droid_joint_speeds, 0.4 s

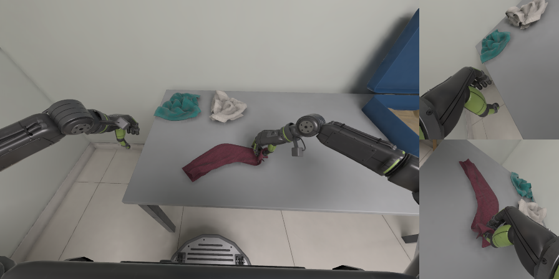R joints 61 57 -74 98 92 -53 -34, 469 -204 801, -2 -3 -100, 40 92 -3, 0, tips 17 42 123, 21 57 126, 4 55 124, -13 51 121, -27 53 109. L joints 60 74 -63 121 57 -66 45, 459 302 899, 0 0 -100, -100 9 0, 51, tips 15 -14 124, 21 -80 125, 4 -80 125, -13 -80 122, -28 -83 110. Torso joints 367. Base. Head 1 50. Camera 99 2 1332, 64 2 -77, 3 -100 0

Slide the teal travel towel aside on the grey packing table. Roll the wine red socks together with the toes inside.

[0.26, -0.25, -0.13, -0.07, -0.24, -0.48, 0.21, 1.00, 0.000, 0.000, 0.000, 0.000, 0.000, 0.000, 0.000, 0.000, 0.000, 0.000, 0.000, 0.000, 0.000, 0.000, 0.000, 0.00, 0.00, 0.00, 0.00, 0.00, 0.00, 0.00, 0.46, 0.000, 0.000, 0.000, 0.000, 0.000, 0.000, 0.000, 0.000, 0.000, 0.000, 0.000, 0.000, 0.000, 0.000, 0.000, 0.000, 0.000, 0.000, 0.000, 0.00, 0.00]
